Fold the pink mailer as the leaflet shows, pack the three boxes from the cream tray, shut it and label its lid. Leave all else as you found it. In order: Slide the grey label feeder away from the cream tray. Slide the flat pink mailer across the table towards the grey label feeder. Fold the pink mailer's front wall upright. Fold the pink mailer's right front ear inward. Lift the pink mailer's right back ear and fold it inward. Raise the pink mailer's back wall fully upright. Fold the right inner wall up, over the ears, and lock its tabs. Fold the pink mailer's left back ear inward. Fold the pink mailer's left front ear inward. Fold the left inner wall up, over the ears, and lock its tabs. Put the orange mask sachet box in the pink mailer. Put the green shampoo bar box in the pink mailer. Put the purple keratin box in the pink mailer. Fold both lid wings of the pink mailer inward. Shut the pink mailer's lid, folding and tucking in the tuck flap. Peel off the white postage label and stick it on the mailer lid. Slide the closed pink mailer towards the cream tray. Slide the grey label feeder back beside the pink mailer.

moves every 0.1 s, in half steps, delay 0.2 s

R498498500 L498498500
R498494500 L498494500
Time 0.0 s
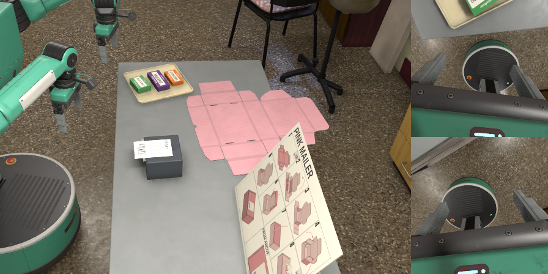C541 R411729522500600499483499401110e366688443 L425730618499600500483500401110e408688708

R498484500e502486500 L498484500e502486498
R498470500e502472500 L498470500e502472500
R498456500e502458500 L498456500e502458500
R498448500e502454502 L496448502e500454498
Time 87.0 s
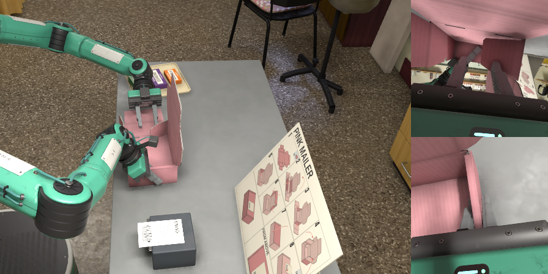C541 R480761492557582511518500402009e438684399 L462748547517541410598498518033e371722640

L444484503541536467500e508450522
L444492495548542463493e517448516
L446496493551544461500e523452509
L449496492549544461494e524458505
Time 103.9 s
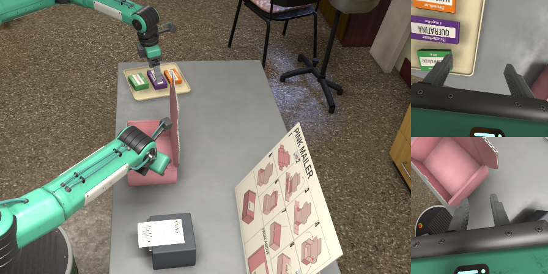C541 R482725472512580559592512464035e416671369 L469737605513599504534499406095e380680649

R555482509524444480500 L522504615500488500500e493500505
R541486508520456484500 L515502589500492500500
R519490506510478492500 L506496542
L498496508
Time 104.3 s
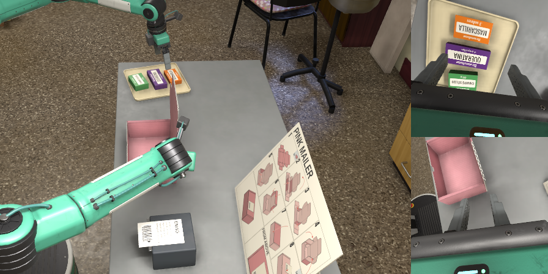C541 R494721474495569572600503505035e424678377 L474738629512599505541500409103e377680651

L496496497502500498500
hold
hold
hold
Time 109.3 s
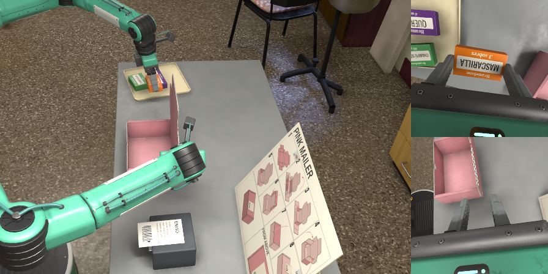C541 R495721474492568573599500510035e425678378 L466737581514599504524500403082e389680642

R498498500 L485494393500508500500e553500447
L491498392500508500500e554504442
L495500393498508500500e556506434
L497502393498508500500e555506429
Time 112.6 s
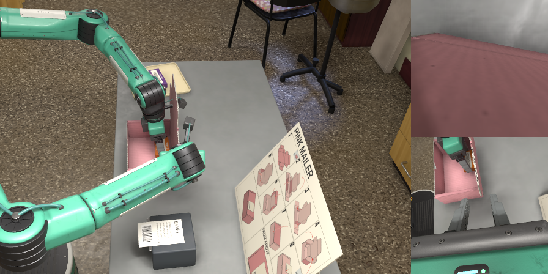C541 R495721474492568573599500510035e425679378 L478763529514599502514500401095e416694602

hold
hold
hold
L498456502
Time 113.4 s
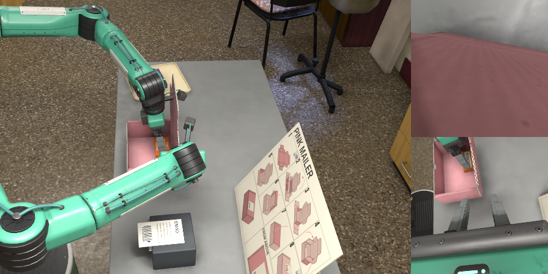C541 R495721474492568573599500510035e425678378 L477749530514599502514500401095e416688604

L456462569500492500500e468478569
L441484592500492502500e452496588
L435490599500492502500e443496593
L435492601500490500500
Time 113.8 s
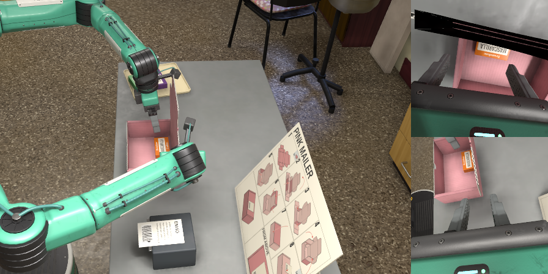C541 R495721474492568573599500510035e425679378 L470739542514599503518500402095e410682618

L437492602500490500503
L443496603500490500500
L448500606500490500500
L460504608500490502500e424498566
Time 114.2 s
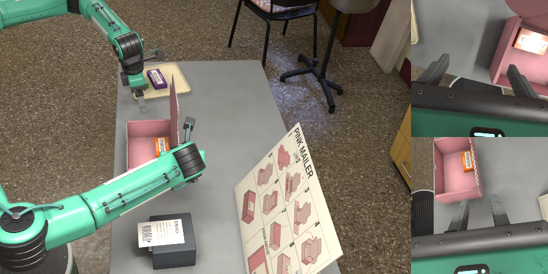C541 R495721474492568573599500510035e425679378 L457738563514599503524500403098e395682637

L470506612500490502500e423494560
L477510614500488500500e427496551
L483514617502486500500e430502543
L489514618502488500500e431500539
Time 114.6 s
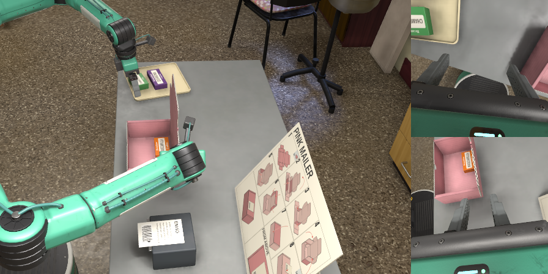C541 R495721474492568573599500510035e425678378 L450739586514599504532499405098e378681650

L489514618500488500503
L487514618500488500500
L489512608500488500500
L492508570
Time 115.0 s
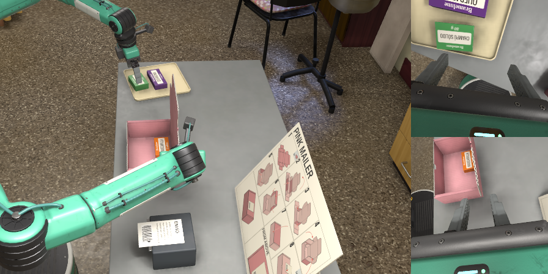C541 R495721474492568573599500510035e425679378 L448743611513599505540500408101e363681658

hold
hold
hold
hold
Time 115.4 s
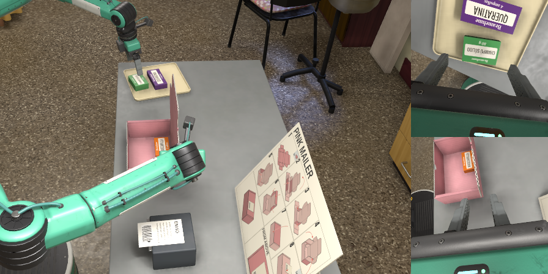C541 R495721474492568573599500510035e425679378 L447744620512599506543500410101e358682660

hold
hold
L498498500
hold
L498496498
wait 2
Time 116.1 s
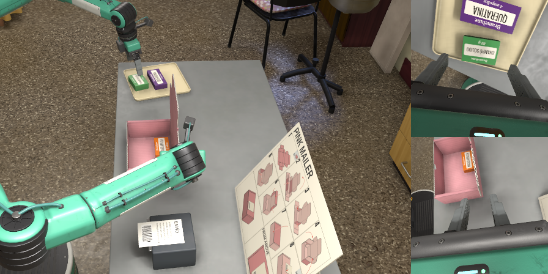C541 R495721474492568573599500510035e425679378 L447744620512599506543500410101e358682660

hold
L502516502500498500500
L505534503500498500497
L505542503500498500500
L506540501500498500497
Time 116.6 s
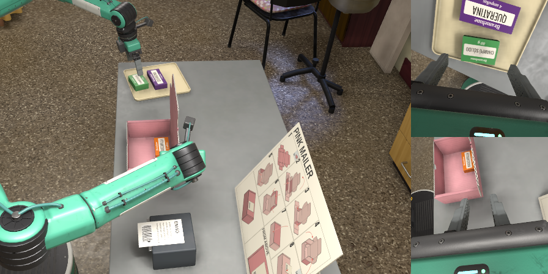C541 R495721474492568573599500510035e425679378 L448747620512599506544500410098e359683659

L506538501e516508493
L504538501500498498497
L500538500
L498538500
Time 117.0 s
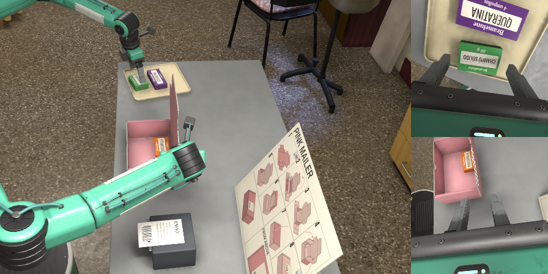C541 R495721474492568573599500510035e425678378 L449755620512599506545500411092e361685658

L500522500
L498508500
hold
L498498500500500500497
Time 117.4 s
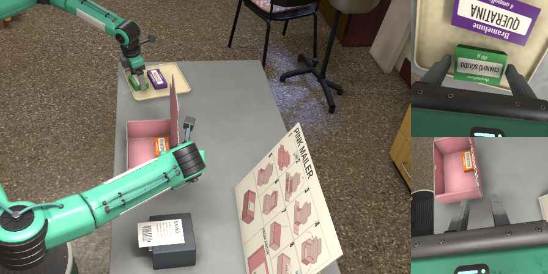C541 R495721474492568573599500510035e425678378 L450761620513599506545500411092e361687658

L498498500500500500496
hold
L498498500500500500497
hold
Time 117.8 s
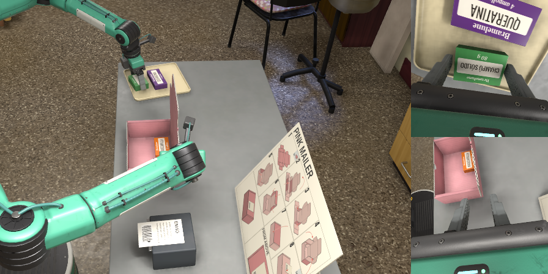C541 R495721474492568573599500510035e425678378 L449761620513599506545500411088e361687658

L498496500500500500497
hold
L498498500500500500497
hold
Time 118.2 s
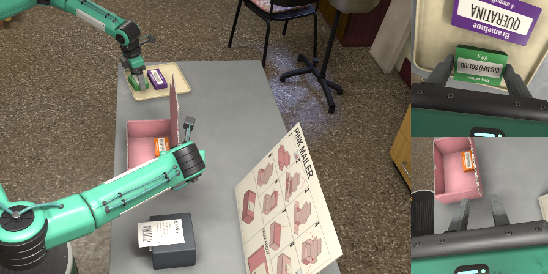C541 R495721474492568573599500510035e425678378 L449761620512599506545500411082e361687658

L498498500500500500497
L498498500
L498498500500500500497
hold
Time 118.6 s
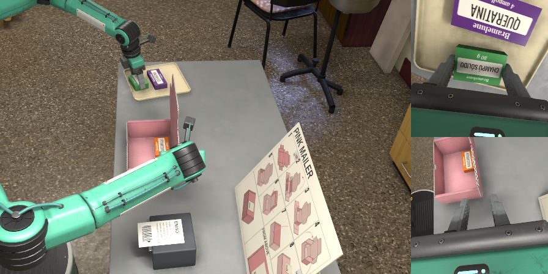C541 R495721474492568573599500510035e425678378 L449761620512599506545500411077e361687658

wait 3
L498462500
L499428496
L500416482500502500500
L500432461500504500500
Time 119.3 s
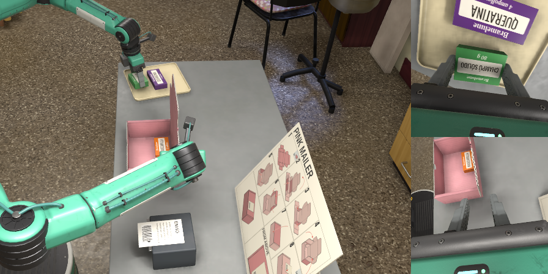C541 R495721474492568573599500510035e425678378 L449754620512599506545500411076e360685659

L505450436500508500500e538486485
L507466412500510500500e551490478
L508474398500512500500e561496471
L507478393500512500500e566496466
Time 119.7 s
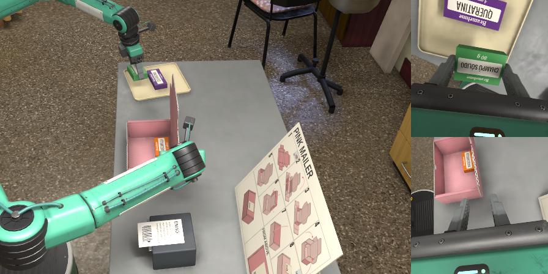C541 R495721474492568573599500510035e425678378 L451743608513599505541500409076e366682656

L507478393500512500500e569498461
L507476393500512500500e570496457
L509480394500512500500e573498449
L511486394500510500500e572498447
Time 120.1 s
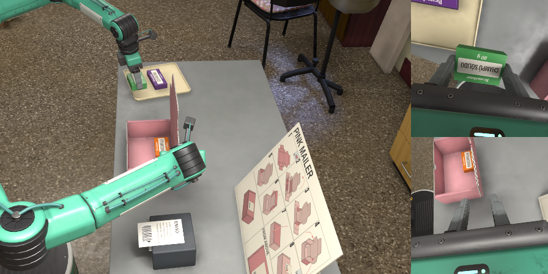C541 R495721474492568573599500510035e425678378 L453739586513599505533500405076e380681649

L513488394498510500500
L515492395498512500500
L517496395500512500500
L518500398500510498500
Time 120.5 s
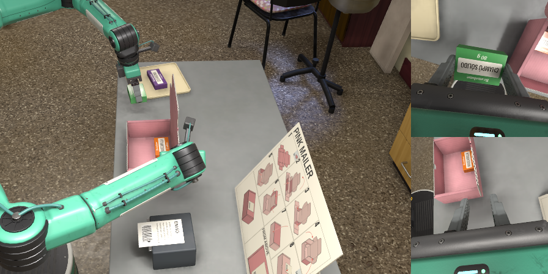C541 R495721474492568573599500510035e425679378 L456737561513599503524500403076e394681637

L520500398500508498500e562502423
L520502398500510500500e559502418
L520502398498510500500e556500413
L519502406498510500500
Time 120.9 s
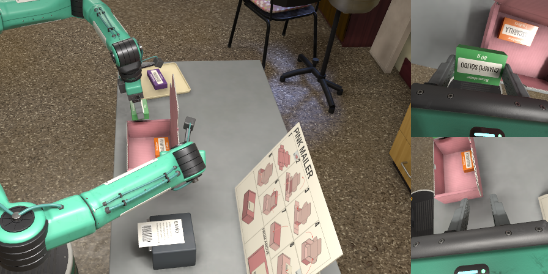C541 R495721474492568573599500510035e425678378 L461738539513599503517501401076e408681621

L510498441
L502498480
L498498502
hold
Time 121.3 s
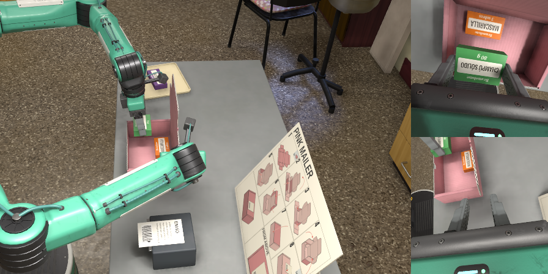C541 R495721474492568573599501510035e425679378 L463738528513599502514500401076e414682610

hold
hold
L500524500
L500554500
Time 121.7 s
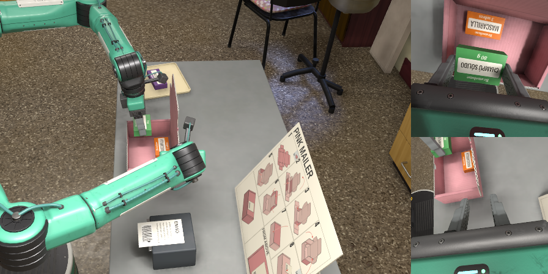C541 R495721474492568573599500510035e425679378 L463738528514599502514500401076e414682610

L500574500500502500500
R498498502 L500574502
L498568502e497536493
L498556502e500524492
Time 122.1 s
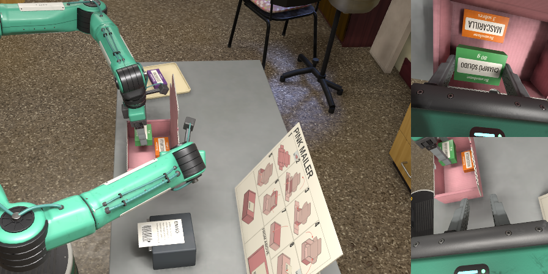C541 R495721474492568573599500510035e425679378 L464752528513599502513500401076e414690609

L498540502
L498526502
L498514502
hold
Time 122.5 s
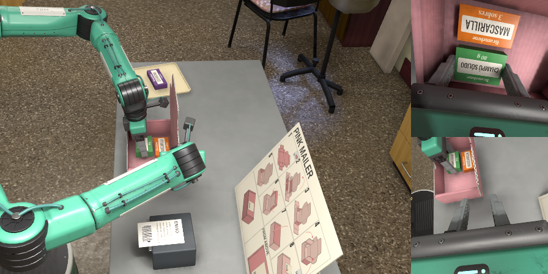C541 R495721474492568573599500510035e425678378 L464762528513599502513500401076e413694608

hold
L498502502500500500513
hold
hold
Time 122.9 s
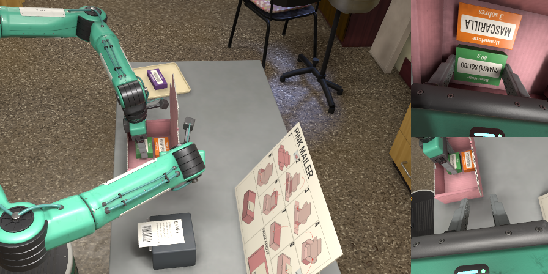C541 R495721474492568573599500510035e425679378 L464762528513599502513500401080e413694608

hold
hold
hold
hold
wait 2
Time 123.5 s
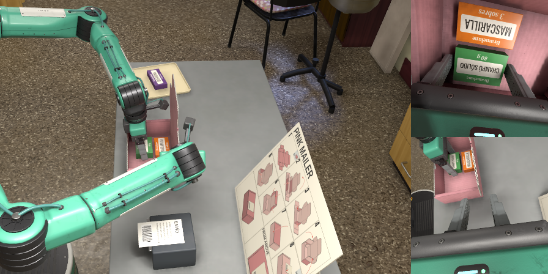C541 R495721474492568573599500510035e425678378 L464762528513599502513500401089e413694608

hold
L497498504
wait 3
L498458502
L498418502
L499400504
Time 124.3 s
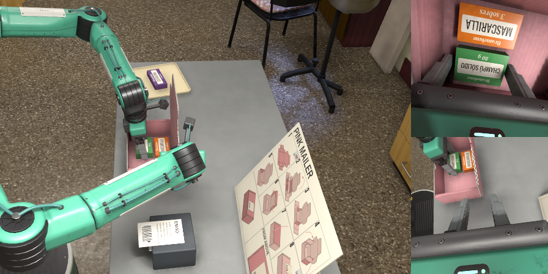C541 R495721474492568573599500510035e425679378 L463762528513599502513500401089e413693609

L495410513500504500500e499454514
L496434542500514500500e484464538
L496462573500524500497e470478557
L495482599500530500500e454488577
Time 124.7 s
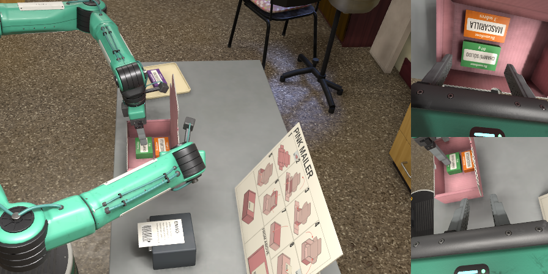C541 R495721474492568573599500510035e425678378 L464742530514599501511500401089e412684613

L493488607500534500500e448494577
L494492611500536500500e442496576
L495494609500538500495e441494570
L495494609500538500500
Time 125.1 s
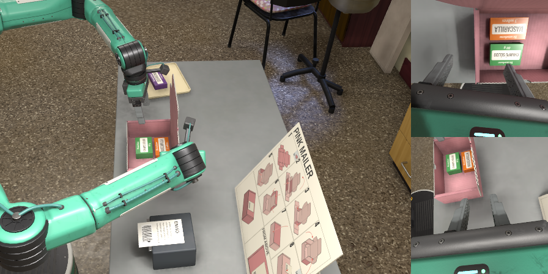C541 R495721474492568573599500510035e425678378 L463739550514599498488500401086e401682630

L497498609502538500497
L499502610502540500500
L501506608500542500500
L503508609500542500500e449498539
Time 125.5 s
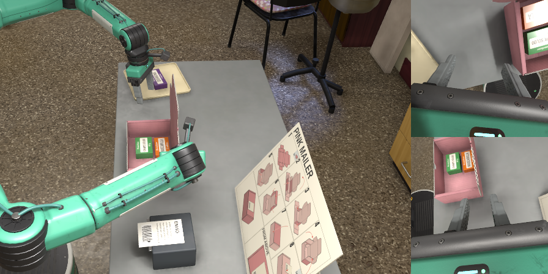C541 R495721474492568573599500510035e425679378 L462738573513599495461500408078e388681643

Re505494505 L505512609500544498496
L505512609502544498500
L505510607502544500500
L505512607502544500500
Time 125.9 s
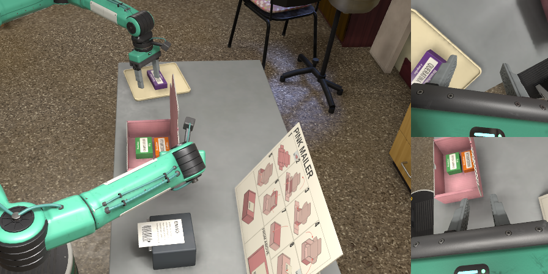C541 R495721474492568573599501510035e425678378 L463741596511599490434500425074e377681651

L505512607500544500496
L503512609500544498500e484500509
L502510600500542498500
L502506564502526498500
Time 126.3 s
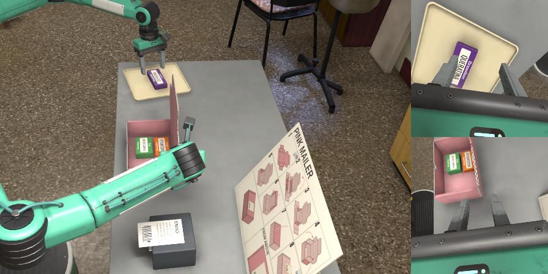C541 R495721474492568573599500510035e425677378 L465744619507599487414499449070e372682654

L500502522502510500500
hold
L498498498500500500497
L498498500500500500497
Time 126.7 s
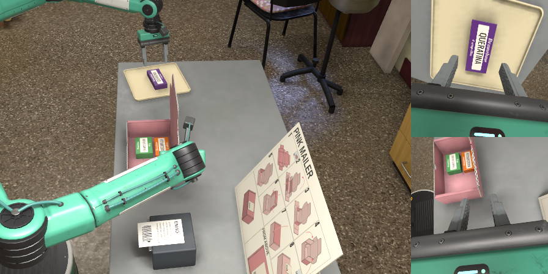C541 R495721474492568573599500510035e425677378 L465745630505599487407500463070e371682654

L498498500
hold
hold
hold
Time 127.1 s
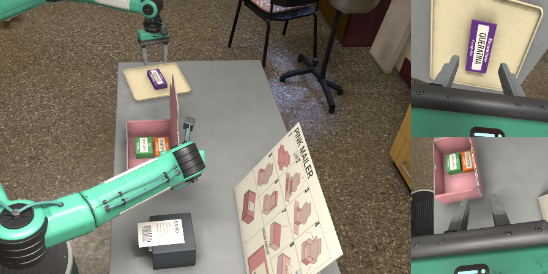C541 R495721474492568573599500510035e425677378 L465745630505599487407500463067e371682654

hold
L498498498
hold
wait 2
L499514494
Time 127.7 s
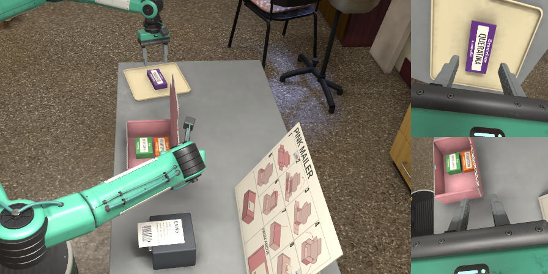C541 R495721474492568573599500510035e425677378 L465745629505599487407500463067e371682654

L500530490
L500538488
L500536488500500498497
L500536490500500498496
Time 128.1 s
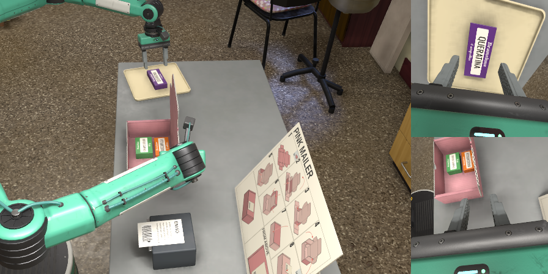C541 R495721474492568573599500510035e425677378 L466750628505599487407499463067e372685653

L500538492
L501538496
L498538498
L498522500
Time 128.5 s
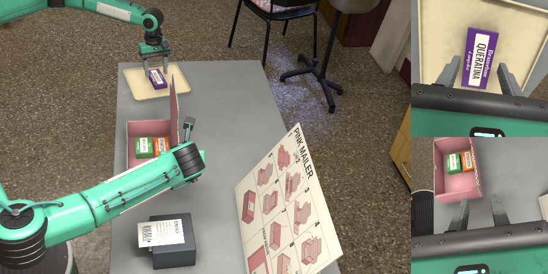C541 R495721474492568573599500510035e425677378 L466758626505599487407500463063e373688652

hold
hold
L498498500500500500497
L498498500500500500496
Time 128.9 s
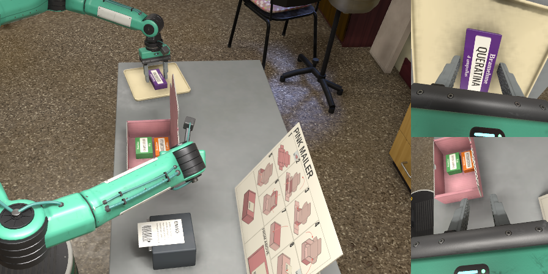C541 R495721474492568573599500510035e425677378 L466762626505599487407500463063e373690652

hold
L498498500500500500497
hold
L498498500500500500497
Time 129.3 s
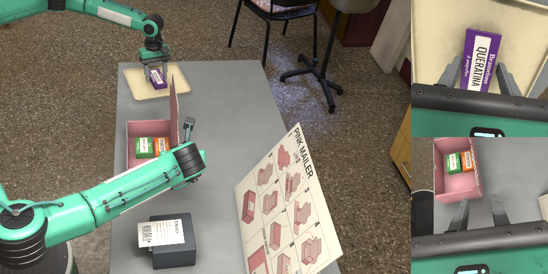C541 R495721474492568573599500510035e425677378 L466762626505599487407500463056e373690652

hold
L498498500500500500497
hold
L498498500500500500497
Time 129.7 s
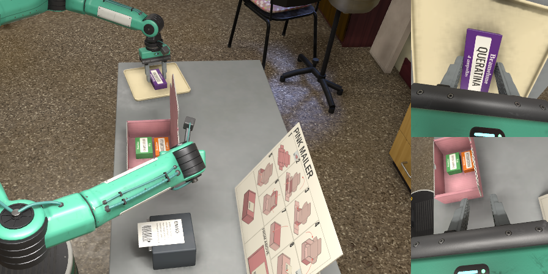C541 R495721474492568573599500510035e425677378 L466762626505599487407500463050e373690652

hold
hold
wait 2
L498460500e504480501
L497424495500498500500
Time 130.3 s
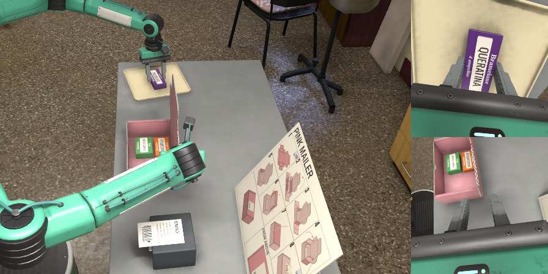C541 R495721474492568573599500510035e425677378 L466762626505599487407500463048e373690652

L496414479500490500500
L493432456500482500500
L494452427500470500500
L492468405500460500500
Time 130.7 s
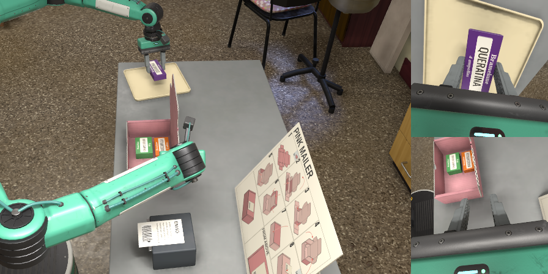C541 R495721474492568573599500510035e425677378 L466747622506599487410500457048e373684653

L491476390500456500500e530490483
L490478388500454500500e537486479
L490478388498452500500
L488480387498452500500
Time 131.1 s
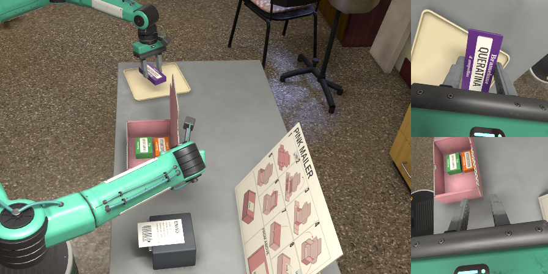C541 R495721474492568573599500510035e425677378 L464742601510599490427501432048e377681650

L490480388498454500500
L492482388500456500500
L494488389500456502500e563498447
Re503508505 L496492389498458502500e567496440
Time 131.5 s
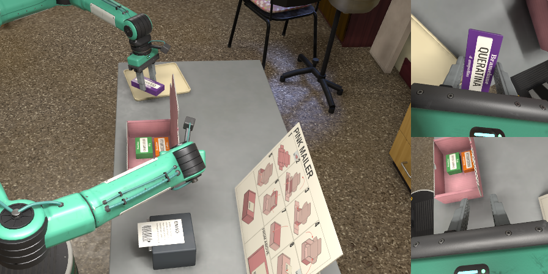C541 R495721474492568573599500510035e425677378 L463738577513599494453501411048e387681643

L497496391498460500500e563500437
L499500390498460500500e565502429
R498494502500500498500 L500500390498460500500
L499502390500462500500
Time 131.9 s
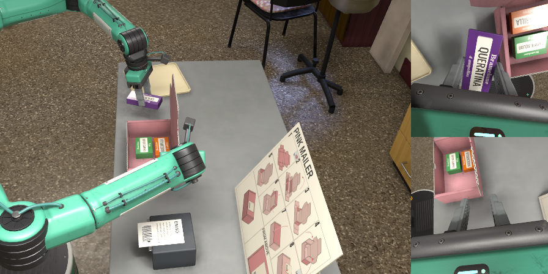C541 R495721474492568573599500510035e425678378 L463737554514599498482500402048e401680630

L501502392500462500500
L500502398498464500500
R498498502 L498500436498478500500
L498498479
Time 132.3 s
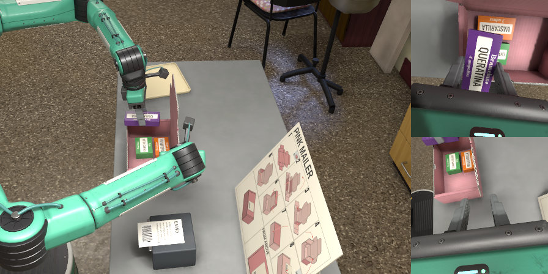C541 R495721474493568573599500510035e425678378 L463738531513599502509500400048e413682613

hold
hold
L498498502500500498500
hold
